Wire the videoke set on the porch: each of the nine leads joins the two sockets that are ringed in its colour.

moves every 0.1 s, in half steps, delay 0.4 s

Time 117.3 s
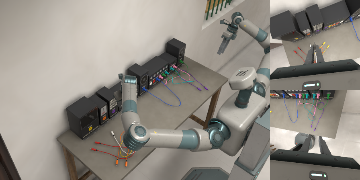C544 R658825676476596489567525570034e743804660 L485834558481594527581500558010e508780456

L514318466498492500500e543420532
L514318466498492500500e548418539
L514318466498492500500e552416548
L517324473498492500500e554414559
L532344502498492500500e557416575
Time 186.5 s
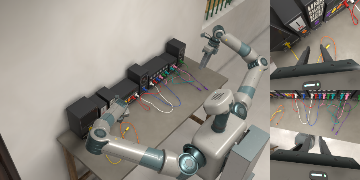C544 R619825634476596489566525570034e703804618 L480877558488594533595501530046e462791456

hold
hold
hold
hold
hold
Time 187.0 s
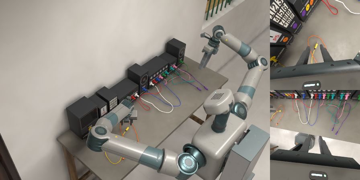C544 R619825634476596489566525570034e703804618 L494883561500594534600500499046e463795463

L498512477500502500494e496502487
L497528461500506500500
L497560469
L499586494
L502582523
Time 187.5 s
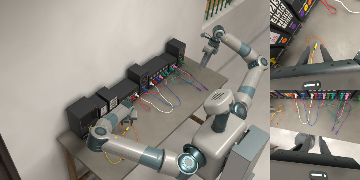C544 R619825634476596489566525570034e703804618 L495883561501594534600500497044e462795463

L503560539
L503530531
L501512516
hold
hold
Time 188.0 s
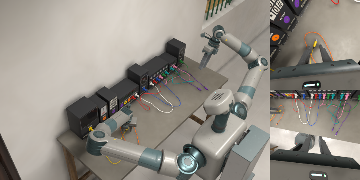C544 R619825634476596489567525570034e703804618 L494896560502594534600500495040e461802463

L500498498
L500498498500500500460
hold
hold
hold
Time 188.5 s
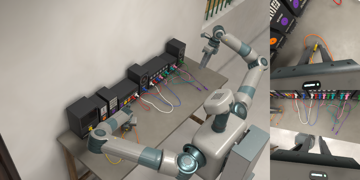C544 R619825634476596489566525570034e703804618 L495899563502594534600500495040e462805467

hold
hold
L499494471
L497484449502498500500e493486458
L497448440502488500500
L496412453500478500500
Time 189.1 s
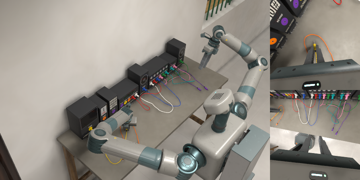C544 R619825634476596489566525570034e703804618 L495899563502594534600500495010e462805467

L503392494500464500500
L509396538498456500500
L517426584498450500500e539444601
L524458616498450500500e550462637
L531482634500450500500e561480655
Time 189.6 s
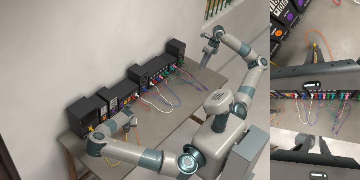C544 R619824634476596489566525571034e703804618 L494890555499594535600500502010e461800459

L532494640502452502500
L533498642502452500500
L530502640502452500500
L518518633502450500500
L503536620502450500500
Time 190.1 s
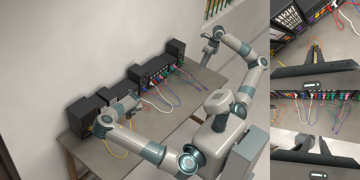C544 R619825635476596489567525570034e703804618 L498879574488595531594500535010e468790477

L490548590502458502500
L481548558504468503500
L483534527
L488516510502490500500
L496506501
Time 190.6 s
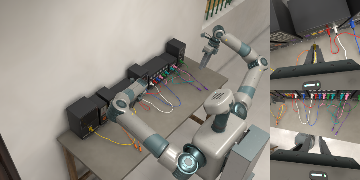C544 R619825634476596489567525570034e703804618 L501883601479595524576500565010e484794507

hold
hold
hold
L494498499
L491498504
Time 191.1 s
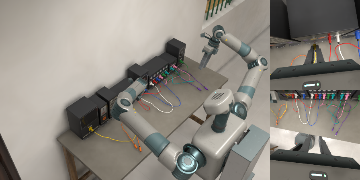C544 R619825634476596489566525571034e703804618 L499888607476594523568500573010e489799514

L484496509
L483496513
L486496510
hold
hold
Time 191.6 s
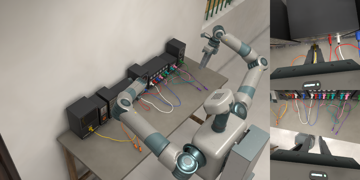C544 R619825634476596489567525570034e703804618 L498888608476594522568500573010e489800515

hold
hold
hold
L490500508
L481500515
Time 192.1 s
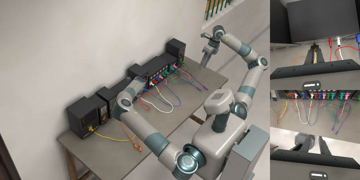C544 R619825634476596489566525570034e703804618 L496888609476595522568500573010e490801515

L476500522
L471500525
L476500522
L478500518
L488500508
L498500498
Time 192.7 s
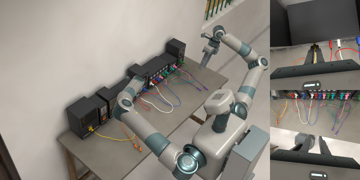C544 R619824634476596489566525571034e703804618 L495888611477595521568501573010e490802516

L501498496
L503498496
hold
L500498498
hold
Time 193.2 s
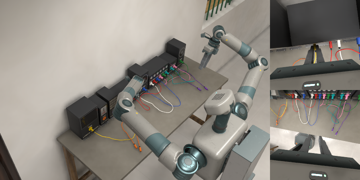C544 R619825634476596489566525570034e703804618 L495888611477595521568501573010e491803517

hold
L500498498502500500511
hold
hold
hold
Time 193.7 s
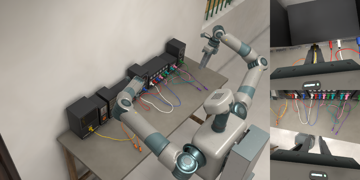C544 R619825634476596489566525570034e703804618 L495888611476595522568500573010e490802516

L503484492500498500500
L509462483500492500500e506470499
L515442462500474500500
L517436430500444500500
L516448399500416500503
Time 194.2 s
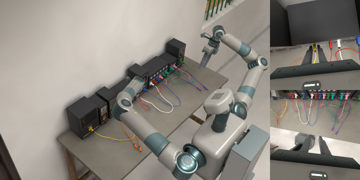C544 R619825634476596489566525570034e703804618 L495888611476594523568500573021e490802516

L512466378500394500500
L510484368500382502500
L509492361500378502500e503466486
L511498360498376502504e497472483
L512498358498374500500e488476475
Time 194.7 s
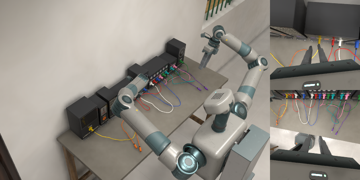C544 R619825634476596489566525570034e703804618 L498878600470594514542500591024e490792513

L516498358498374500500
L515498360498374500500
L519498363498374500503
L519498363498374500500e459486436
L520498365498372500500e453484422
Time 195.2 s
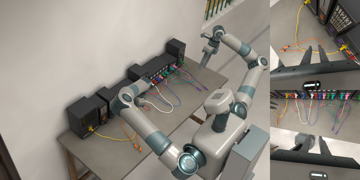C544 R619825634476596489566525570034e703804618 L500877573469594487460499592028e489784509

L522500368498372500500e449484409
L521510382498374500500e450492408
L521530404498378498500e453504414
L518546434498392498503
L513554462498412498500
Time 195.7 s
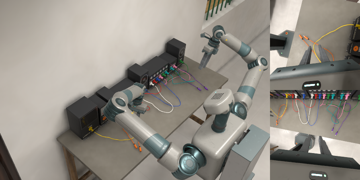C544 R619825634476596489566525570034e703804618 L504877546490594468404499528031e482780497

L508546481498440500500
L505528493500466500500
hold
hold
hold
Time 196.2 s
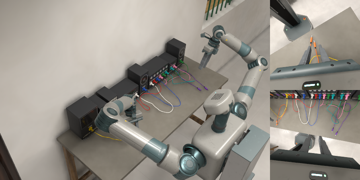C544 R619825634476596489566525570034e703804618 L507884531515594470411500454034e473781481

hold
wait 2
L501514492500506500492
L504530489500512500484
L507546485500516500500
L507554485500518498500
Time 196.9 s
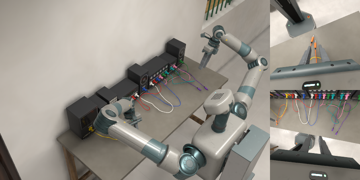C544 R619825634476596489566525570034e703804618 L508887531518594471416500446034e471782479

L504550487
L502542490e492540511
L501526494e493528505
L501514496e495520503
Le499508504
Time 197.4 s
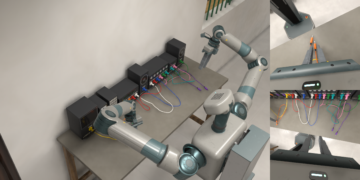C544 R619825634476596489566525570034e703804618 L508893529516594470412500452018e471786481

L500500498500500500481
hold
hold
hold
hold
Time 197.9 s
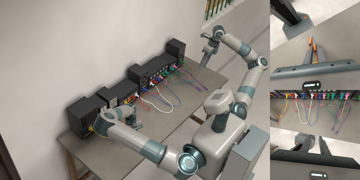C544 R619825634476596489566525570034e703804618 L509899528516594469411500455018e470791482

hold
hold
hold
hold
hold
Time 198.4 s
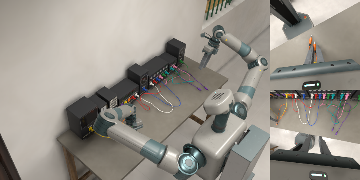C544 R619825634476596489566525570034e703804618 L509899528516594469411500455010e470791482

L498476498502508500500
L498450498502518500500
L494414501500534500500
L487394504500552502500
L470402517500574502500
L454426530500594500500
L442458542498606500500
L434480549498612500500e518502538
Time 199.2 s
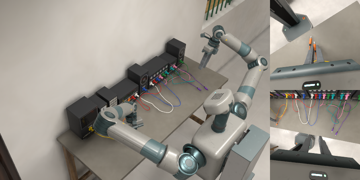C544 R619825634476596489566525570034e703804618 L508893528513594469407501462010e471787481

L431492555500614502500e515502531
L431496557500616502500e508506522
L432498559500616502500e501508508
L432498559500616500500e494510497
L434500561500614500500e488510486
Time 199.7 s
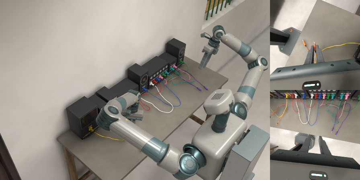C544 R619825634476596489566525570034e703804618 L501879534495594467401501516010e474782485

L434498561502614500500e482512474
L438498564502616500500e478514465
L440498562502616500500e475518461
L442498563502616500500e473522457
L444502563502614502500
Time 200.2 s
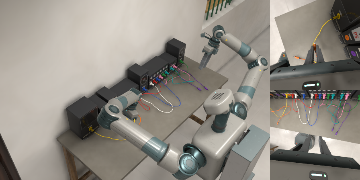C544 R619825634476596489566525570034e703804618 L486879547471594482449501586010e475783486

L442520565502606502500
L442538563502594502500
L450548552502570502500
L463546536502546500500
L480532519
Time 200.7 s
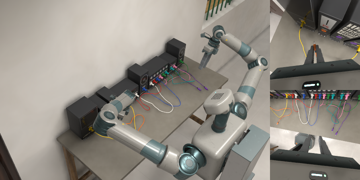C544 R619825634476596489566525570034e703804618 L473879560468594509527500596010e470786478

hold
L498504502
hold
hold
hold
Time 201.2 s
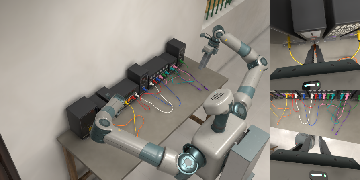C544 R619825634476596489567525570034e703804618 L464887570475594523567500574010e466796475

L496498501
L491498506
L486498510500502502500
L484498511
L481498515
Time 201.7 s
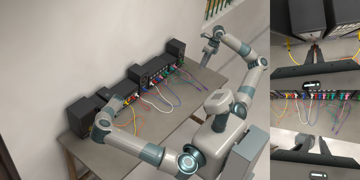C544 R619825634476596489566525570034e703804618 L464888571475594524568500573010e466796475

L476498522
L473498526
L471498527
L471500525
L478500518
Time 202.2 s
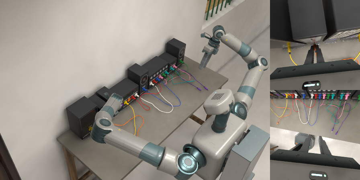C544 R619825634476596489566525570034e703804618 L461888572475594523569501572010e466797477

L488500508
L498500498507500505500e498490489
L501500496
hold
hold
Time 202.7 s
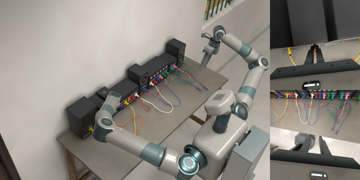C544 R619824634476596489566525571034e703804618 L460888574477595520569501573010e467799480

hold
hold
hold
L500498498502500500511
hold
